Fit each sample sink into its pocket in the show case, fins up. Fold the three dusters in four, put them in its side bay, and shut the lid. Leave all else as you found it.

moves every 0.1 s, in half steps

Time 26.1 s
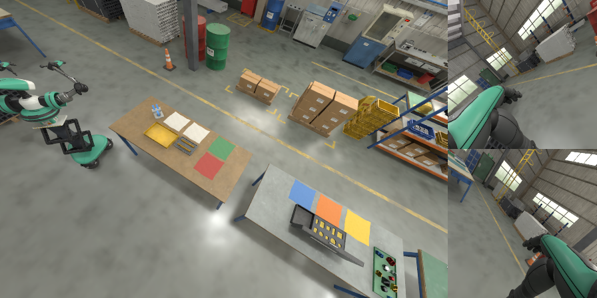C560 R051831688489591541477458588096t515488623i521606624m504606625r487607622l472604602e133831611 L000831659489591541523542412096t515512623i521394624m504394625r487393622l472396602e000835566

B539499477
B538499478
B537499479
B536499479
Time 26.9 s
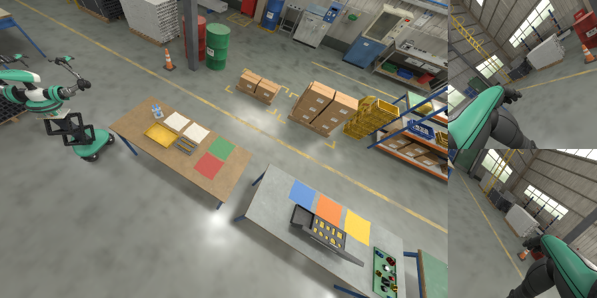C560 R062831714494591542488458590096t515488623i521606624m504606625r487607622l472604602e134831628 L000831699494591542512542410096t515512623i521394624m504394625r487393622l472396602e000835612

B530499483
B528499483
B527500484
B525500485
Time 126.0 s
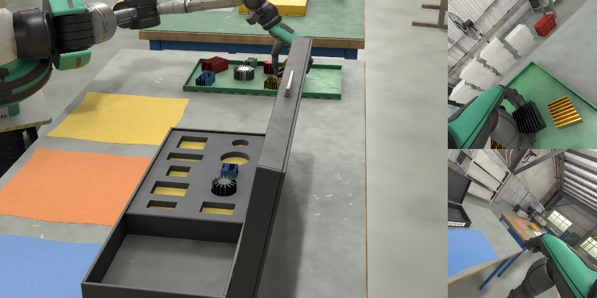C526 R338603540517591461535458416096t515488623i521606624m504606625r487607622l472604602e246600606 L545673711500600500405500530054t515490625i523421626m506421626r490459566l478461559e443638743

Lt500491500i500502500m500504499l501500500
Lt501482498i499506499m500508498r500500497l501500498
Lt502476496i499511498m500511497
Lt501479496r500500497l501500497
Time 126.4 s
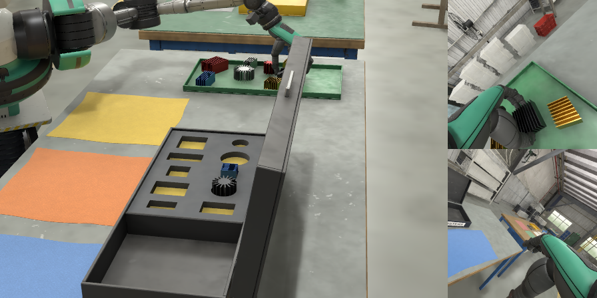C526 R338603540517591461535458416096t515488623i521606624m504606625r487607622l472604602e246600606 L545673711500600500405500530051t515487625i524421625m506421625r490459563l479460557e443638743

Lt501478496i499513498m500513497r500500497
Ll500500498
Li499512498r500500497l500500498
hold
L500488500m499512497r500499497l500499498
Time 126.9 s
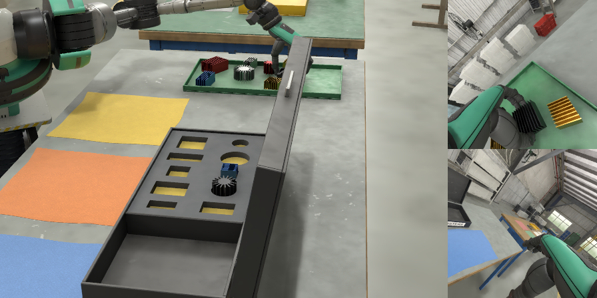C526 R338603540517591461535458416096t515488623i521606624m504606625r487607622l472604602e246600606 L545673711500600500405500530051t515488624i524422625m507422625r490460559l479460554e443638743

L500470500
L499448498
L495428494t501477496r499499498l500499498e511486495
L488426481
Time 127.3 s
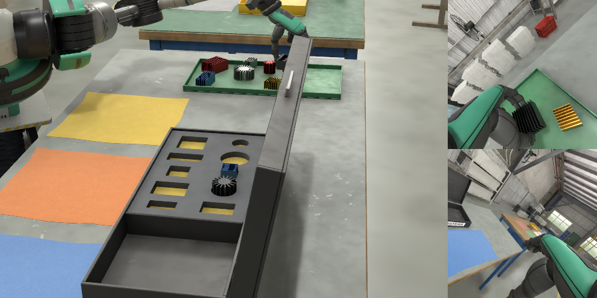C526 R338603540517591461535458416096t515488623i521606624m504606625r487607622l472604602e246600606 L545663711500600500405500530051t515488624i524422625m506422625r490458557l479459552e444636742

L477442462
L465460443500498500500
L457476430
L450484422500498500500
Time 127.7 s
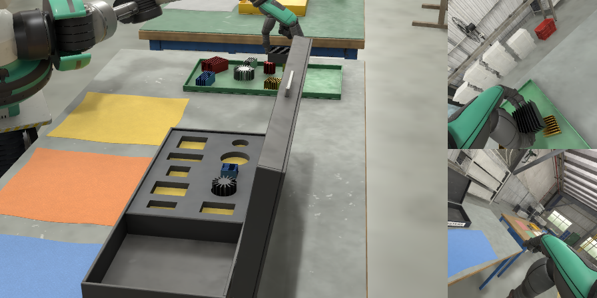C526 R338602540517591461535458416096t515488623i521606624m504606625r487607622l472604602e246601606 L536653698501600500404501529051t515488624i524422625m506422625r490458556l478459551e443633743

L449488418e500498500
L451488419
L451488419498498501500
L449488418
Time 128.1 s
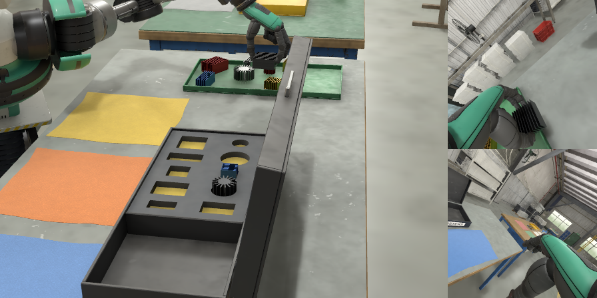C526 R338603540517591461535458416096t515488623i521606624m504606625r487607622l472604602e246601606 L525651680501600500404501528051t515488624i524422625m506422625r490458556l478459551e444632743

L449488418501498502500
L451488419e528492484
L454490416500498500500e536498478
L456492415
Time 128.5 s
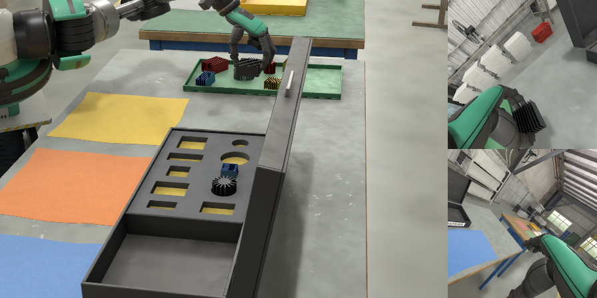C526 R338602540517591461535458416096t515488623i521606624m504606625r487607622l472604602e246600606 L515649662501600500404501526051t515488624i524422625m506422625r490458556l478459551e449630739

L458496414501498502500
L458498414501496502500
L459498413
L461498412500498500500
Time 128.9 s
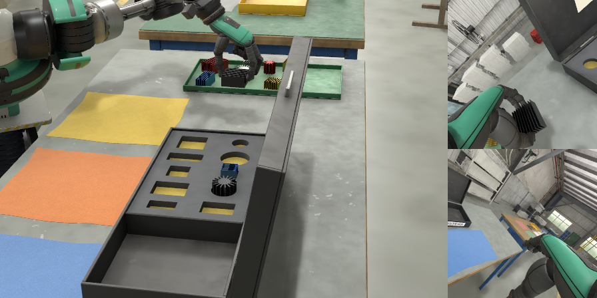C526 R338603540517591461535458416096t515488623i521606624m504606625r487607622l472604602e246600606 L506649643500600501403500524051t515488624i524422625m506422625r490458556l478459551e460627730

L461498412500498500500
L459500413
L459500413501496502500
L459500413
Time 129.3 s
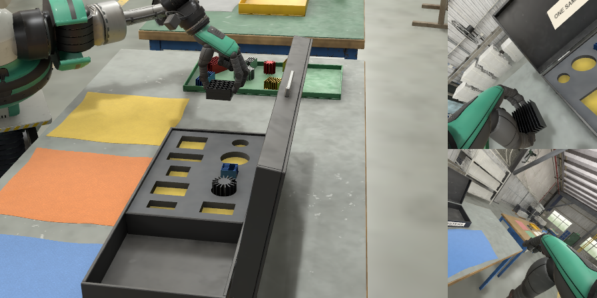C526 R338603540517591461535458416096t515488623i521606624m504606625r487607622l472604602e246600606 L497649625499600501402499522051t515488624i524422625m506422625r490458556l478459551e472627713

L460500410500496500500
L458498411
L459498413500498500500
L460500415500498500500e517506398
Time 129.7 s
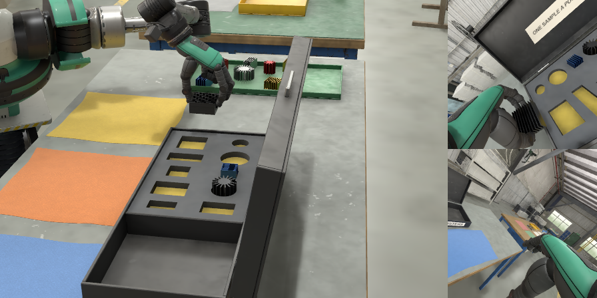C526 R338603540517591461535458416096t515488623i521606624m504606625r487607622l472604602e246600606 L488649606499600502402499520051t515488624i524422625m506422625r490458556l478459551e480630691

L461504417500496500500e509500404
L469514433e502506423
L481536461e499514458
L491546482e500514491
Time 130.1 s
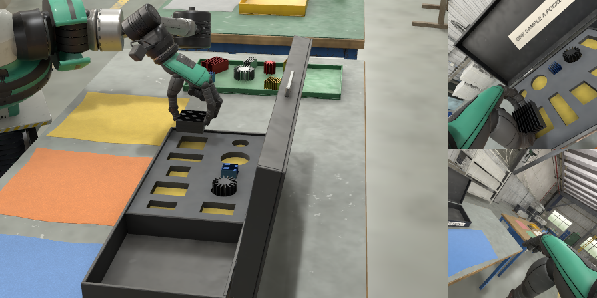C526 R338603540517591461535458416096t515488623i521606624m504606625r487607622l472604602e246601606 L483654593499600502402499518051t515488624i524422625m506422625r490458556l478459551e481631675

L497540495e500508504
L501528502e499504507
hold
hold
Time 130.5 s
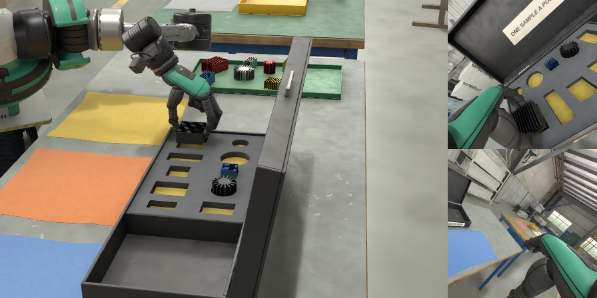C526 R338602540517591461535458416096t515488623i521606624m504606625r487607622l472604602e246600606 L483659593499600502402499518051t515488624i524422625m506422625r490458556l478459551e481633676

L498500501
hold
L500502500
L500504500
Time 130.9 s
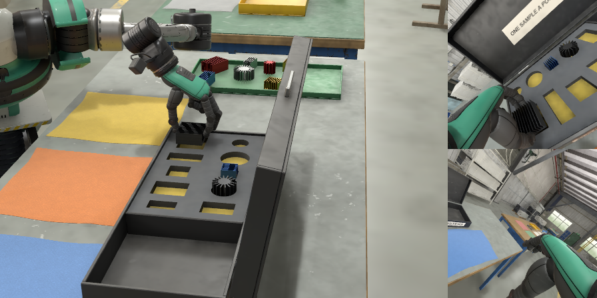C526 R338603540517591461535458416096t515488623i521606624m504606625r487607622l472604602e246600606 L482660593499600502402499518051t515488624i524422625m506422625r490458556l478459551e481633677

L501506502
L499506503
L498506501
L500504500
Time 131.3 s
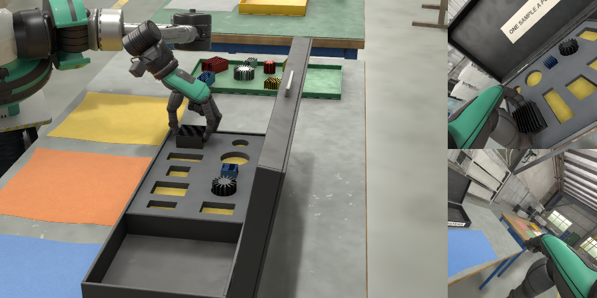C526 R338603540517591461535458416096t515488623i521606624m504606625r487607622l472604602e246600606 L482661593499600502402499518051t515488624i524422625m506422625r490458556l478459551e481633677

L500504500
L500506500
L500506500
L501506502
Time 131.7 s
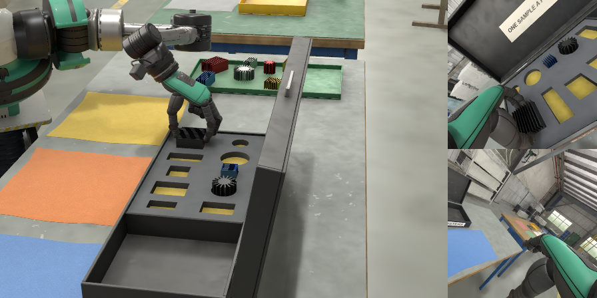C526 R338603540517591461535458416096t515488623i521606624m504606625r487607622l472604602e246600606 L482663593499600502402499518051t515488624i524422625m506422625r490458556l478459551e481633677

L499506503
L498506501
L500506500
L500504500
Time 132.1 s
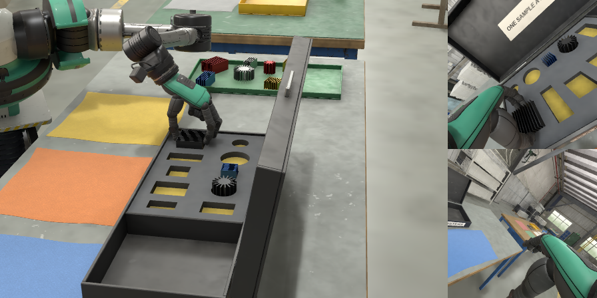C526 R338603540517591461535458416096t515488623i521606624m504606625r487607622l472604602e246600606 L482664593499600501402499518051t515488624i524422625m506422625r490458556l478459551e481634678

L500504500
hold
L500500500500500500500
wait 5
Lt501480497i499509499m500510498r500499500
Lt500492500i500504500m500504500
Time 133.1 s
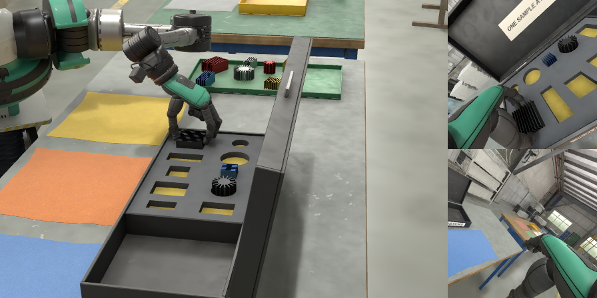C526 R338603540517591461535458416096t515488623i521606624m504606625r487607622l472604602e246600606 L482664593499600501402499518051t515488624i524422625m506422625r490458556l478459551e481634678

Lt500501500i500499500m500499500r500501500
Lt500501500i500499500r500501500
Lt500501500i500498500m500498500
Lt500501500i500498500m500498500
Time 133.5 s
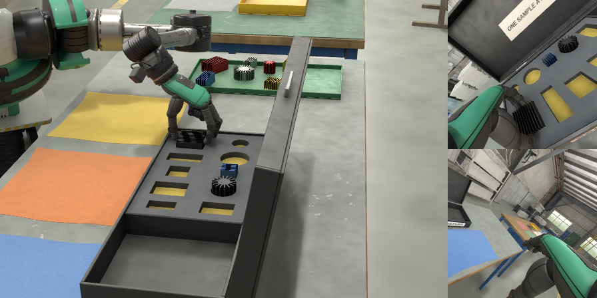C526 R338603540517591461535458416096t515488623i521606624m504606625r487607622l472604602e246600606 L482664593499600501402499518055t515491624i524421625m506420625r490458556l478459551e481634678

Lt500504500i500494500m500495500l500500501
Li500492500m500492500r500502503l501502503
Lt500501500i500492500m500492500r500501506l501502505
Lm500494500l500501503
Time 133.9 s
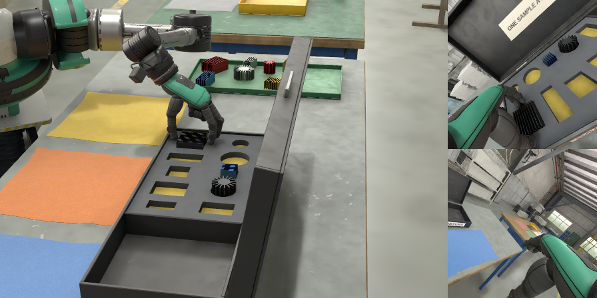C526 R338603540517591461535458416096t515488623i521606624m504606625r487607622l472604602e246600606 L482664593499600501402499518066t515493624i524412625m506413625r490460561l479461555e481634678

Li500499500r500500503l500500502
Li500502500r500500502l500500502
Lr500500502
Lr500500502l500500502
Lm500501500r500500502
L500498500t500499500i500502500r500500502l501500502
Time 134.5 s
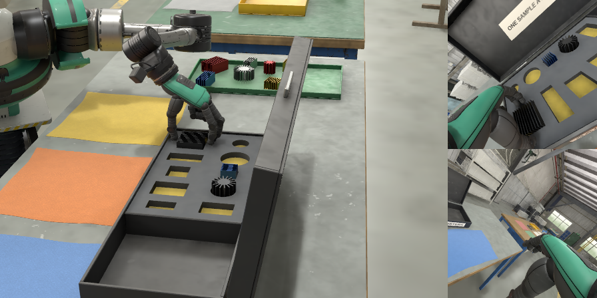C526 R338603540517591461535458416096t515488623i521606624m504606625r487607622l472604602e246600606 L482664593499600501402499518066t515493624i524413625m506411625r490460565l478461558e481634678

L500484500t500495500i500506500m500505500
L501464502i500505500m500505500r500500501
L502448508m500505500
L507440519i500501500m500501500
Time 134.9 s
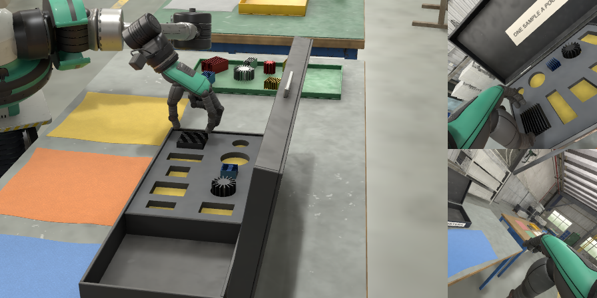C526 R338603540517591461535458416096t515488623i521606624m504606625r487607622l472604602e246600606 L483656594499600501402499518056t515488624i524418625m506417625r490460566l479461559e481633677

L516452541502502499500t501493500i500504500m500503500r500500499l500500499
L527474565500504500500t501500500i500501500m500501500r500500501l500501500
L533490580500506500500t500501500i500499500m500501500r500500501
L535494585500506500500l500500501
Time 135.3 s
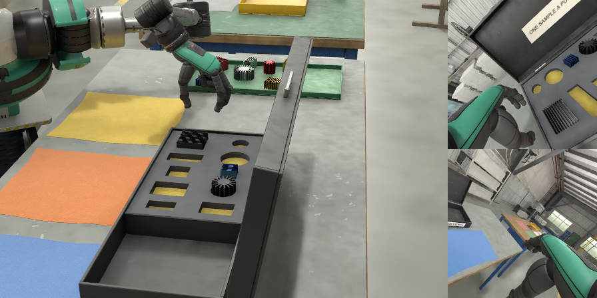C526 R338603540517591461535458416096t515488623i521606624m504606625r487607622l472604602e246600606 L489651608500600501402500521053t515487624i524419625m506418625r490460567l479461559e480630690

L535498585501506502500
L534498586500506500500r500500499
L534496586500506500500
L535496585500504500500e452492593
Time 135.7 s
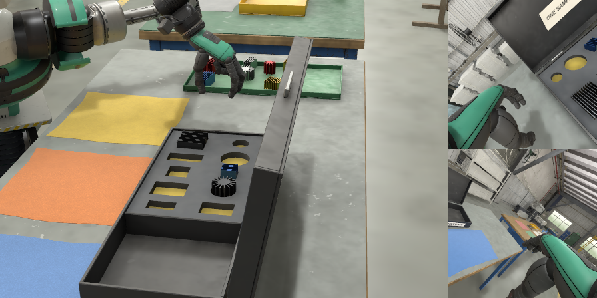C526 R338603540517591461535458416096t515488623i521606624m504606625r487607622l472604602e246600606 L496650627500600501403499526054t515487624i524419625m506418625r490460566l478461560e472626712

L535498585498504501500e447496582
L535498585498506501500e442500578
L536498587500506500500
L535498585500506500500
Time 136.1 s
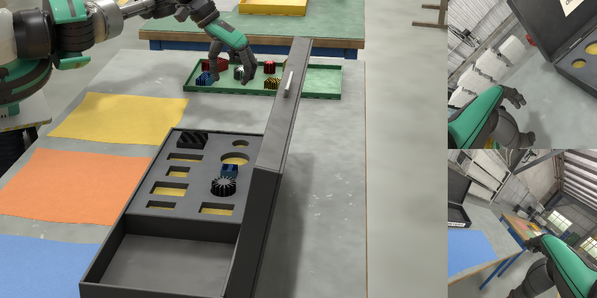C526 R338603540517591461535458416096t515488623i521606624m504606625r487607622l472604602e246600606 L504650645500600501405500530054t515487624i524419625m506418625r490460566l478461560e460626730

L537500584500506500500
L539502583500506500500
L542506582500506500500e454514534
L543510579500506500500e459518529
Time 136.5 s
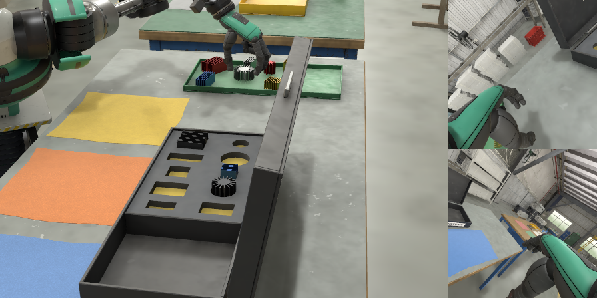C526 R338603540517591461535458416096t515488623i521606624m504606625r487607622l472604602e246600606 L513651663500600500406500534054t515487624i524419625m506418625r490460566l478461560e448628740

L545512578500508500500e466514521
L545510578500508500500e468512520
L544510581500508500500e476514514
L544510581502508499500e482514509
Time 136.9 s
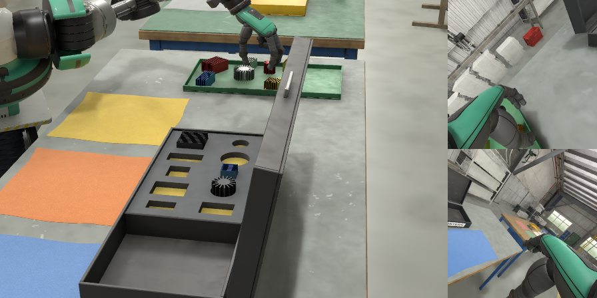C526 R338602540517591461535458416096t515488623i521606624m504606625r487607622l472604602e246600606 L523653680499600500408499540054t515487624i524419625m506418625r490460566l478461560e442631744

L543512579502506499500
L544512576500506500500
L536518565500506500500
L526526548
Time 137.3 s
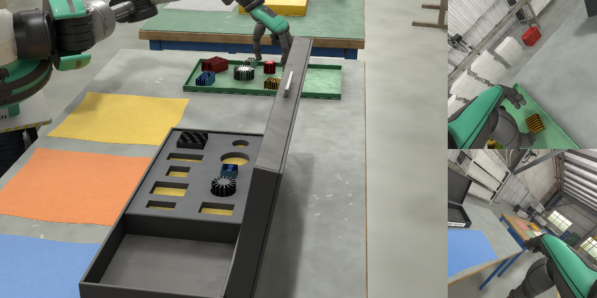C526 R338602540517591461535458416096t515488623i521606624m504606625r487607622l472604602e246601606 L531657695499600500410499544054t515487624i524419625m506418625r490460566l478461560e440633744

L515530526501502497500
L504530509
L501520502
L500506500500500500500
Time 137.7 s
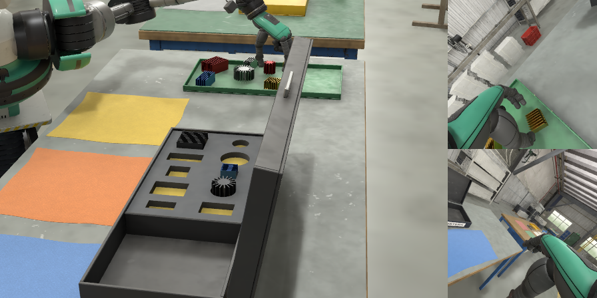C526 R338603540517591461535458416096t515488623i521606624m504606625r487607622l472604602e246601606 L533662697500600501411500545054t515487624i524419625m506418625r490460566l478461560e439635745

hold
hold
L499502498
L499506498
L500510500
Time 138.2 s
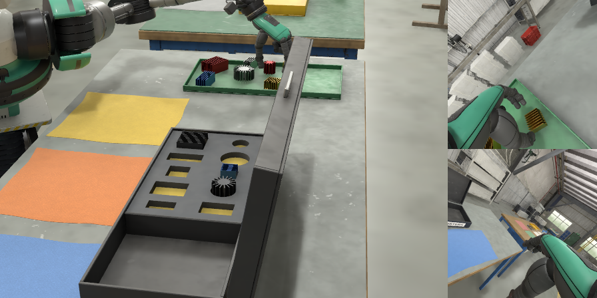C526 R338603540517591461535458416096t515488623i521606624m504606625r487607622l472604602e246601606 L533663697500600501411500545054t515487624i524419625m506418625r490460566l478461560e439635745

L502510499
L502510499
L500510500498502501500
L500512500
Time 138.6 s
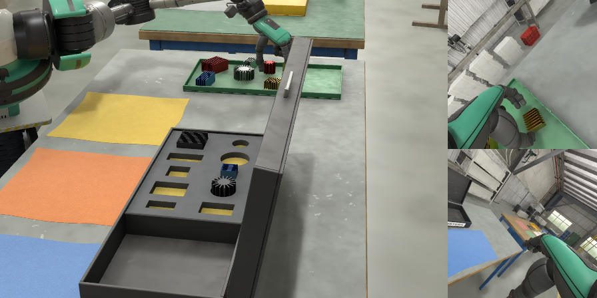C526 R338603540517591461535458416096t515488623i521606624m504606625r487607622l472604602e246601606 L533666697500600500411500545054t515487624i524419625m506418625r490460566l478461560e439635745

L500512500
L502510499
L500510500
L500512500
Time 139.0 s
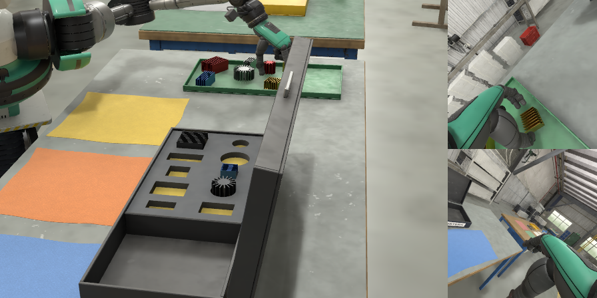C526 R338603540517591461535458416096t515488623i521606624m504606625r487607622l472604602e246601606 L533668696500600500411500546054t515487624i524419625m506418625r490460566l478461560e439636745

L500512500
L500510500
L500510500e500510500
L500510500
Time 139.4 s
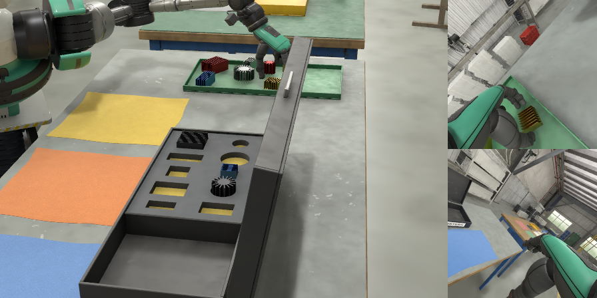C526 R338602540517591461535458416096t515488623i521606624m504606625r487607622l472604602e246600606 L533671696500600500411500545054t515487624i524419625m506418625r490460566l478461560e438637745

L500510500
L500510500
L500508500
hold
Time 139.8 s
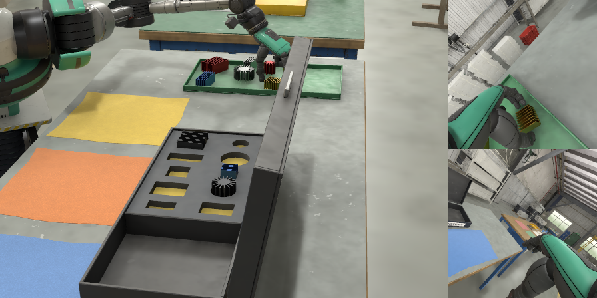C526 R338603540517591461535458416096t515488623i521606624m504606625r487607622l472604602e246600606 L533673696500600500411500546054t515487624i524419625m506418625r490460566l478461560e438638745

hold
L500500500
hold
Lt500497500i500503500m500503500
Lt500495500i500505500m500505500
Li500505500m500505500
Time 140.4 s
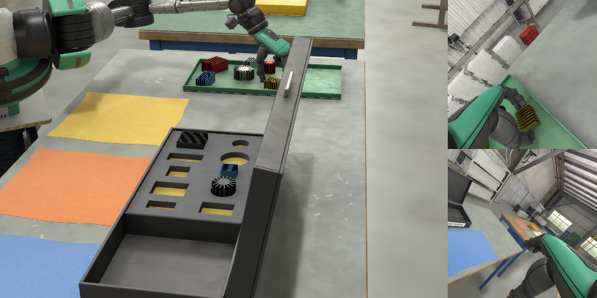C526 R338603540517591461535458416096t515488623i521606624m504606625r487607622l472604602e246600606 L533673696500600500411500546047t515484624i524422625m506422625r490460566l478461560e438638745

Lt500496500i500505500m500505500
Lt500496500i500505500m500505500
Lt500496500i500505500m500505500
Lt500496500i500505500m500505500
